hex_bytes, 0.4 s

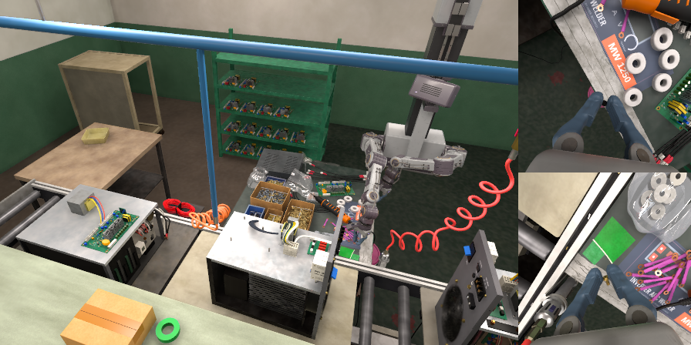R 492 1237 1116, -17 98 -11, -57 -1 82, 7. L 664 1213 1405, -29 95 -9, -49 -6 87, 5. Base. Camera 1323, 1 59 80, 100 -1 0

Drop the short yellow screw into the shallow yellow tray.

7598BB5E284572B60EEEC7CF40A6378AA7034D7FE3800800800
